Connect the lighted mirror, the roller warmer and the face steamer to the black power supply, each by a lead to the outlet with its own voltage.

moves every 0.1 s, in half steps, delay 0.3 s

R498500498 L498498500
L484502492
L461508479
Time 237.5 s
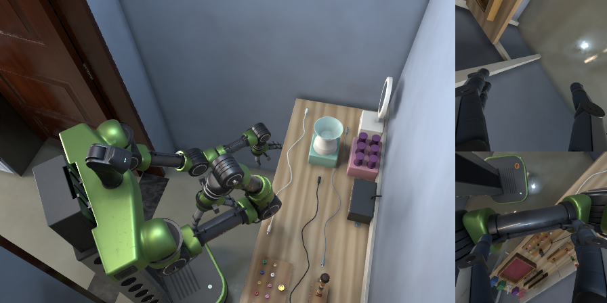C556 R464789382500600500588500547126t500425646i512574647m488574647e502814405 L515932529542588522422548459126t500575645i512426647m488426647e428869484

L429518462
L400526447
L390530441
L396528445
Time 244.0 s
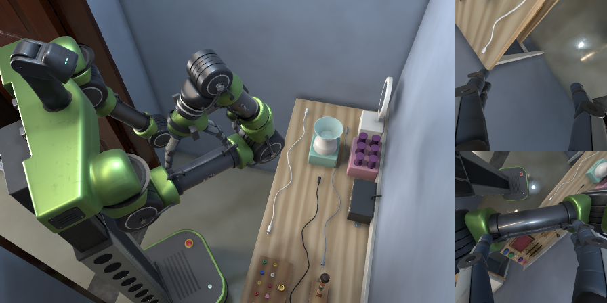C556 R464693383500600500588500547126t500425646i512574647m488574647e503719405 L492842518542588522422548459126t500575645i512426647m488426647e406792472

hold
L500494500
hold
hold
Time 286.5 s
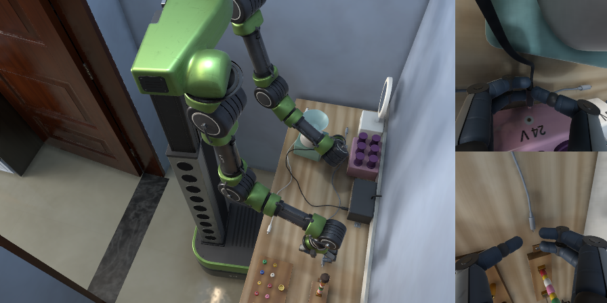C556 R553860369523597492592476468023t500479630i512519630m488519631e482781407 L584868486509596528530471591002t500509623i512491630m488489631e516777502

L512498498501500504500
L528496496503498506500
L537494492503498508500
R498500500 L537494492
L531496493
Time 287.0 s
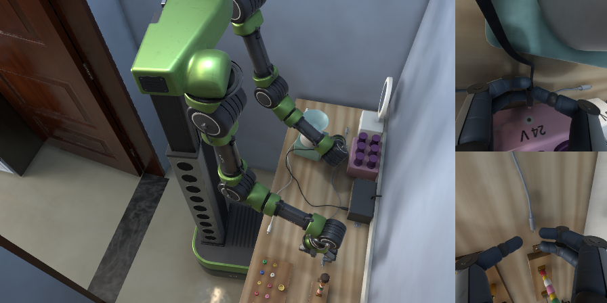C556 R553860369523597492592476468023t500479630i512519630m488519631e482781407 L584868486508596528530471591002t500509623i512491630m488489631e516777501

L525498494
L525498494
L527498492
L531494491
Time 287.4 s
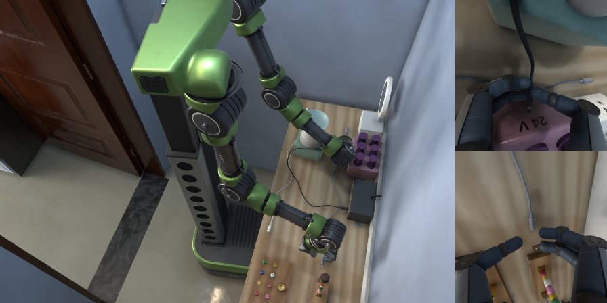C556 R553860369523597492592476468023t500479630i512519630m488519631e482781407 L590868485505595530531470591002t500509623i512491630m488489631e523774497

L533492489
L529494491498500498500
hold
hold
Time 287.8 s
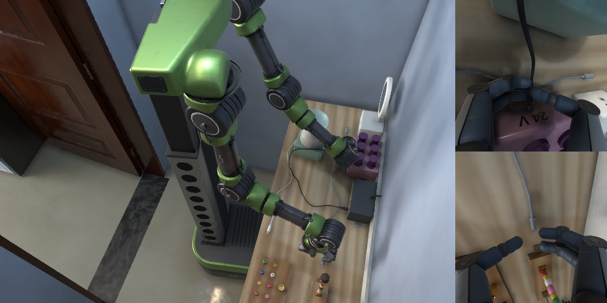C556 R552860369523597492592476468023t500479630i512519630m488519631e482781407 L592868484504595530531470590002t500509623i512491630m488488631e528771494

hold
hold
Lt500485490
hold
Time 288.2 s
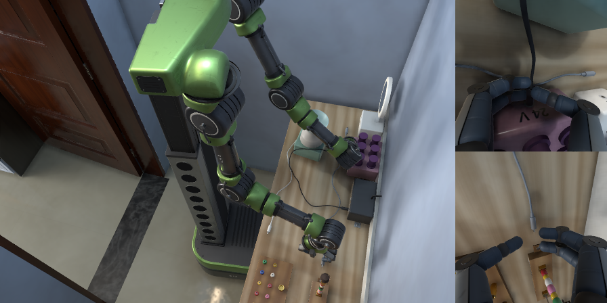C556 R552860369523597492592476468023t500479630i512519630m488519631e482781407 L594868483504595530531470590002t500509623i512491630m488488631e529770493

hold
hold
hold
hold
L508496499
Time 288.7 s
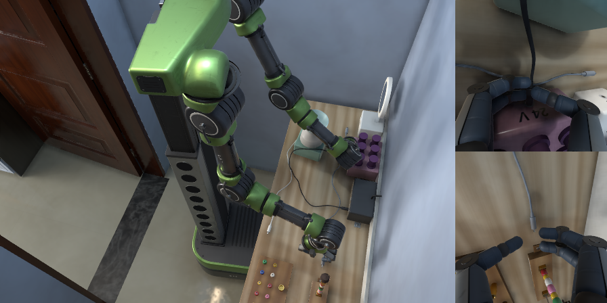C556 R552860369523597492592476468023t500479630i512519630m488519631e482781407 L594868483504595530531470590002t500508623i512491630m488488631e529770493

L498498500t500489494i500512492m500516490
L496498501t500500501i500501497m500504495
Lt500510505i500491500m500494498
Lt500512506i500489501m500492499
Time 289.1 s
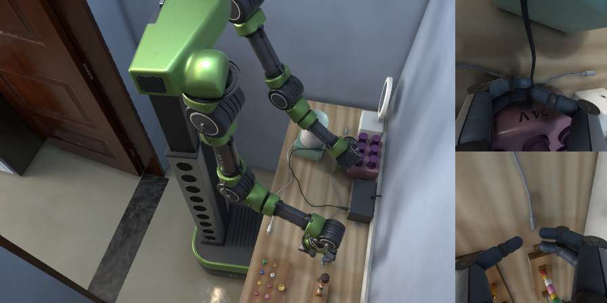C556 R553860369523597492592476468023t500479630i512519630m488519631e482781407 L594868483505595529531470590002t500508623i512491630m488488631e529770493

Lt500513506i500489502m500492500
Li500494502m500495501
L492496503t500502501i500498501
L482484503
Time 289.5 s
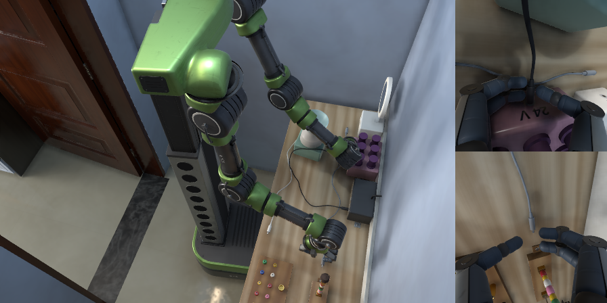C556 R553860369523597492592476468023t500479630i512519630m488519631e482781407 L594868483505596529531471591017t500517628i512484630m488483630e528771494

L470470505t500498499m500501500
L456444503504500499500
L451420500512500496500
L466390487526498486500
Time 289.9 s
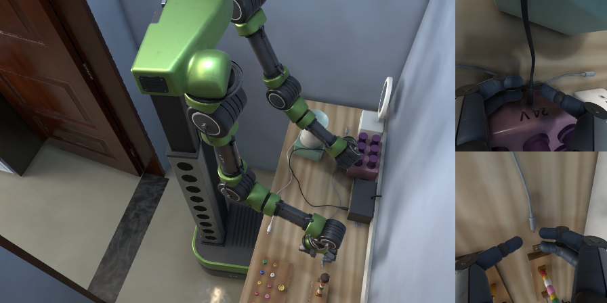C556 R553860369523597492592476468023t500479630i512519630m488519631e482781407 L592867483505596529531471591025t500522630i512480631m488480631e527772495

L486372476538496474500
L503382479537496454500
L507412491526494437500
L508448511506488426500
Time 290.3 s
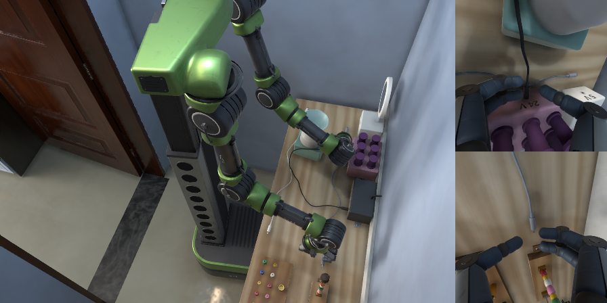C556 R553860369523597492592476468023t500479630i512519630m488519631e482781407 L587855483508593536529464588023t500521629i512480631m488481630e517776500

L510474525486478427500
L514486534466464439500
L518492538450454455500
L522494537441448471500
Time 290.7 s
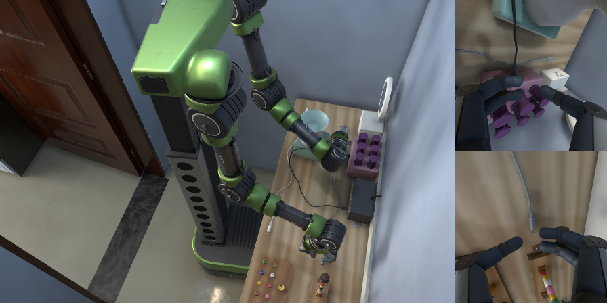C556 R553860369523597493592476468023t500479630i512519630m488519631e482781407 L588841481533581547511447584023t500520629i512480631m488481630e512777500

L522496535436444482500
L524500535434442490500
L522504539434440494500
L520510549435440498500
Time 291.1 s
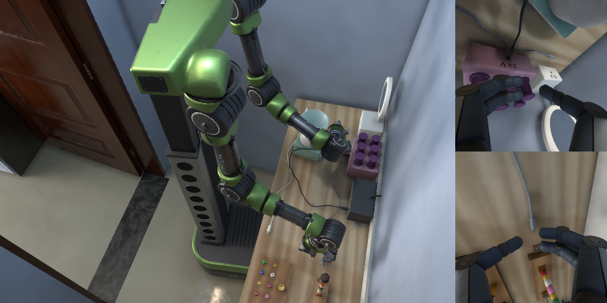C556 R553860369523597492592476468023t500479630i512519630m488519631e482781407 L591840487543582536480470593023t500520629i512480631m488481630e508779505

L520518560435438498500
L520532574438436502500
L520546586442432503500
L517562603447430509500
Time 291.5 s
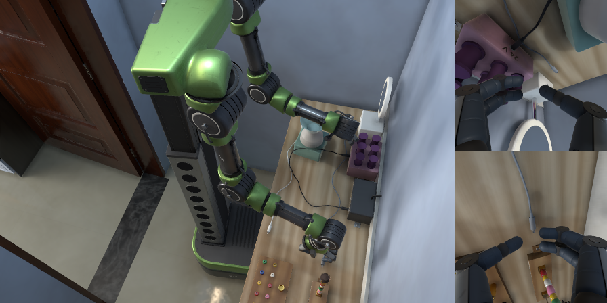C556 R553860369523597492592476468023t500479630i512519630m488519631e482781407 L595841492537591519451502587023t500520629i512480631m488481630e509780510

L514572613451430510500
L512572610459438511500
L509564596467448509500
L505546570477464508500
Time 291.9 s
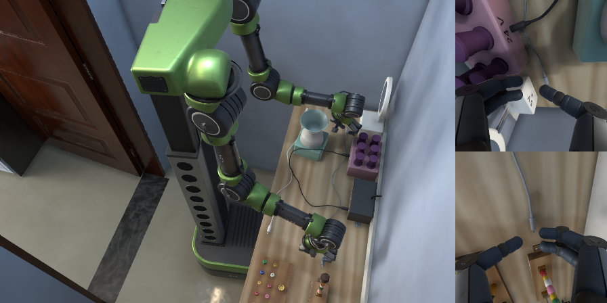C556 R553860369523597492592476468023t500479630i512519630m488519631e482781407 L598849505531595502424524560023t500520629i512480631m488481630e510780514

L504530548485476505500
L500516526492486503500
hold
hold
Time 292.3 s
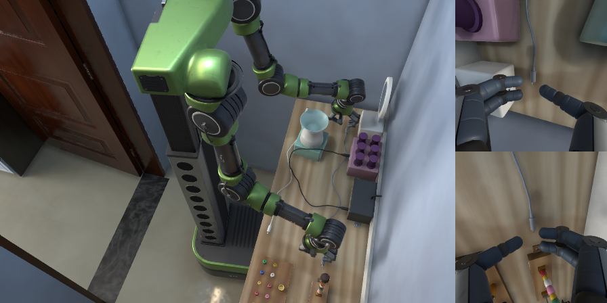C556 R553860369523597492592476468023t500479630i512519630m488519631e482781407 L600859518527596493410528533023t500520629i512480631m488481630e516779518

hold
hold
R507512503501498504500 L501512496
R515526506501496508500 L506528489
R528546508504494514500 L513550482
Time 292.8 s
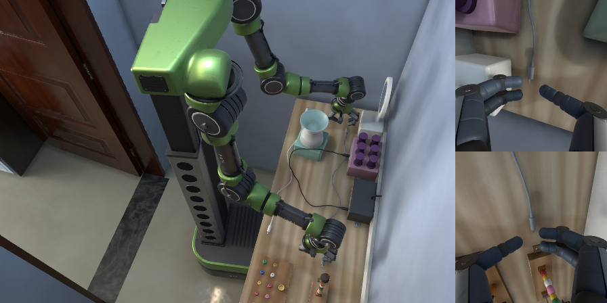C556 R553860369523597492592476468023t500479630i512519630m488519631e482781407 L600860521526596492408528528023t500520629i512480631m488481630e518778519

R532560509505492517500 L517566477
R526564508 L513566482
R515560506504496510500 L506560489
R505550503 L501548496
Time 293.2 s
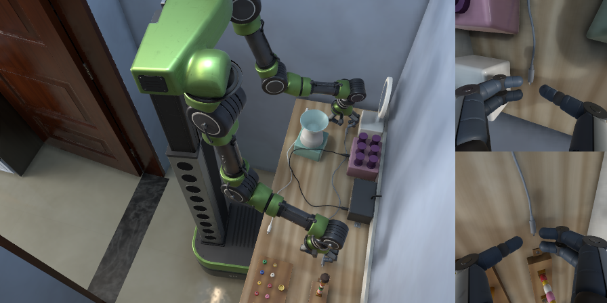C556 R555863370520598493593479469023t500479630i512519630m488519631e486781405 L600863520526596492408527528023t500520629i512480631m488481630e520778519

R498538502 L500538498m500499500
R498524500 L498526500
Lt500503502
R502512500 Lt500505504
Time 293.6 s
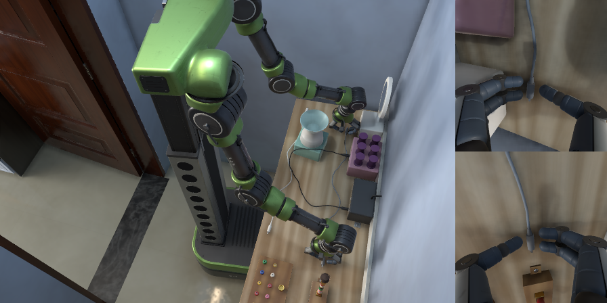C556 R558873371513599496595486471023t500479630i512519630m488519631e496779401 L602873517527596492408528528023t500520629i512480631m488481630e526776518

Rt500497503 Lt500507506
Rt500496504 Lt500509507
Lt500510508
Rt500500504i500496500m500496500 Lt500504507i500505500m500504500
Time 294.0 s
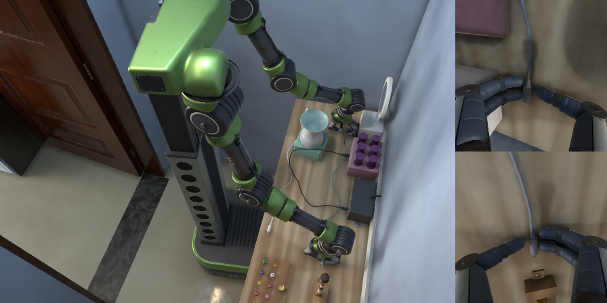C556 R557874371513599496595486471020t500482627i512519630m488519631e498778400 L602875517526596492408528528018t500515625i512480631m488480630e529775518

Rt500501503m500495500 Lt500501505m500505500
Rt500502503i500495501m500495500 Li500505500
Rt500502503i500495501m500495500 Lt500500504i500506499m500499500
Rt500502503i500495500m500495500 Lt500501505i500505500m500498500
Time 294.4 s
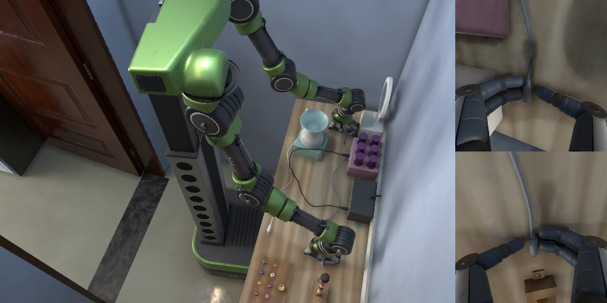C556 R557875371513599496595487471020t500482627i512519630m488519631e498778400 L602875517526596492408527528018t500516625i512481631m488481630e529775518

Rt500501503i500495500m500495500 Lt500501505i500505500
Rt500496503i500494500m500500499 Lt500506505i500500499m500501500
Ri500495500 Lt500498500i500506496m500508497
Rt500502500i500497497m500495497 Lt500490494i500513492m500515493
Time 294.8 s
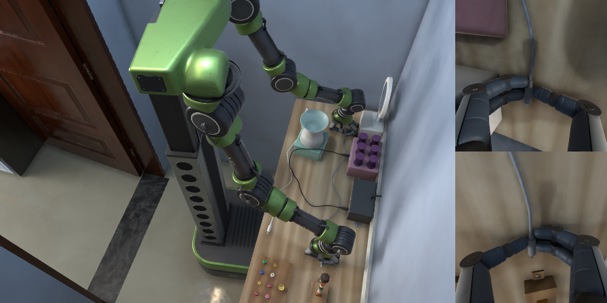C556 R557875371513599496595487471009t500487627i512513631m488513631e498778400 L602875517526596492408527528008t500510624i512487631m488483631e529775518

Rt500511494i500491493m500488494 Lt500485489i500517489m500519489
Rt500519487i500485489m500482490 Lt500485490i500517490m500518490
Rt500519486i500484489m500482489
Rt500518488
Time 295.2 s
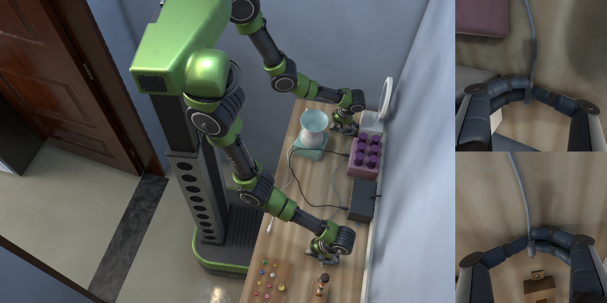C556 R558875371513599496595487471006t500487626i512509630m488512630e498778400 L602876517526596492408527528004t500508623i512490629m488485630e529775518

Rt500516490
R500500500 L498502500t500487492
R498484500497500494500 L498486500
R499464504496498490500 L498468500500504500500
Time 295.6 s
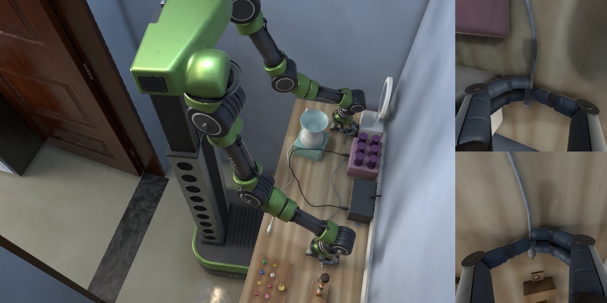C556 R558875371513599496595486471002t500491623i512509629m488511630e498778400 L603876517527596492408528528002t500507622i512490629m488486630e529775518

R500434522496486486500 L495452507500520500500
R501412546496468486500 L490446514500540500500
R505408580496446490500 L483454523500562500500
R509416606497428496500 L482466527502576500500
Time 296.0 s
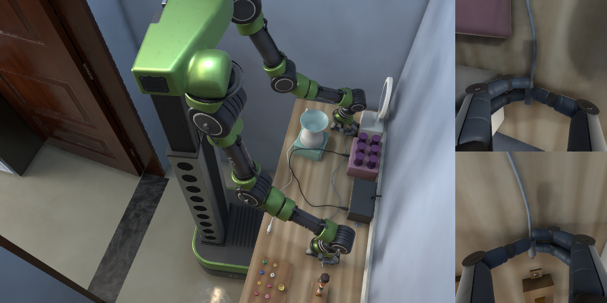C556 R558873371516599495595483472002t500491624i512509630m488511630e495779401 L603874517526596492408527529002t500507623i512490630m488486630e528775518

R514434623496416503500 L482480529502584500500t500486491i500517489m500517489
R517450631495410507500 L485488531502588500500
R520466635493408509500 L482492529502590500500
R518480635492406511500 L482492529502592500500
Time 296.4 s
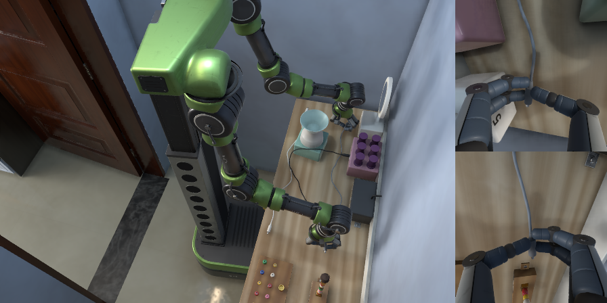C556 R559860383521598498598479499002t500491624i512509630m488511631e485781407 L601867520523596484422528556002t500507623i512490630m488487630e522777519

R516492635490408512500 L482494529502592500500
R515506633490408514500 L482494529502592500500
R516518635490408514500 L484494529504590499500
R519532633490408514500 L486496527504590499500
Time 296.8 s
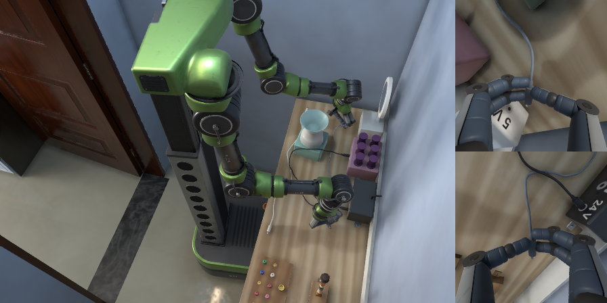C556 R563854403516599503588484545002t500491624i512509630m488511631e484781410 L598866524513596476456528585002t500507623i512490630m488486630e518778520

R520546626490412514500 L492500524504586499500
R524558614490420514500 L499502520502580500500
R531556580494440511500 L510508511502562500500
R536548545497462507500 L519514503502542500500
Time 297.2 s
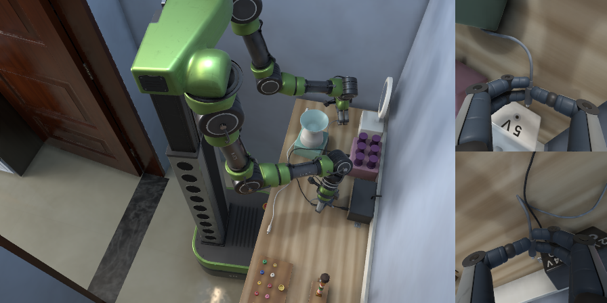C556 R565857423507600503557494582002t500491624i512509630m488511631e489780413 L596865528501596473500527596002t500507623i512490630m488487630e514779520

R533534517 L522514497
R527522502 L519512495
R515512495500498500500 L511508494
hold
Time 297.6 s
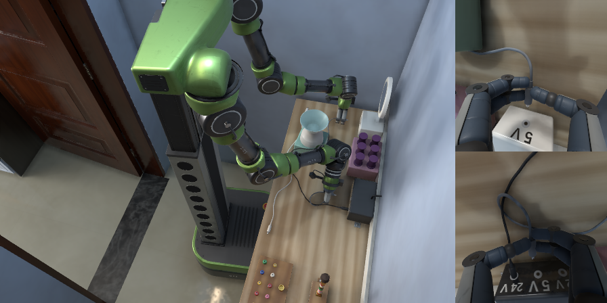C556 R569865435500600500531500595002t500491624i512509630m488511631e500778420 L597866530493597475529526592002t500507623i512490630m488487630e514779521

hold
hold
R498498500
hold
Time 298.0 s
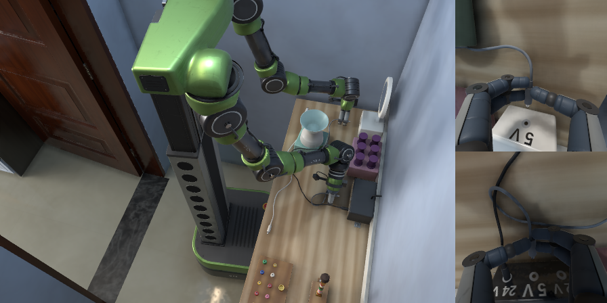C556 R573868435500600500528500596002t500491624i512509630m488511631e505776422 L600868530492597476533525591002t500507623i512490630m488487630e518778521

hold
hold
R498500498
R497500496 L496498499
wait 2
L498498498
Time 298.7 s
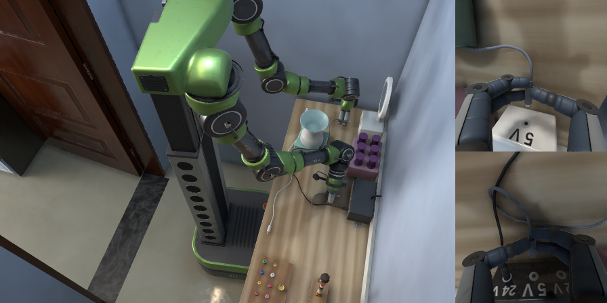C556 R573868436500600500528500596002t500491624i512509630m488511631e505776422 L600868530492597476533525591002t500507623i512490630m488486630e518778521

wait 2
R511496494500500502500
R525496490503500506500
R540494485503500508500
R546494484504498510500
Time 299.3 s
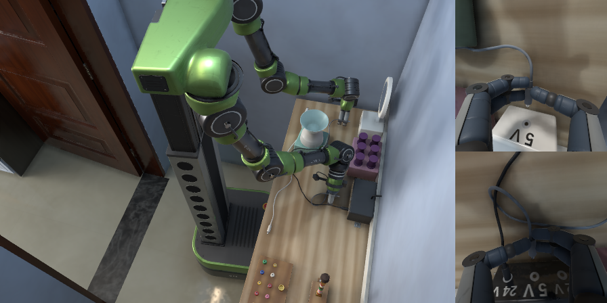C556 R573868435500600500528500596002t500491624i512509630m488511631e505776422 L600868530492597476533525591002t500507623i512490630m488487630e518778521

R544494485
R536496486
R527498490
R523498490
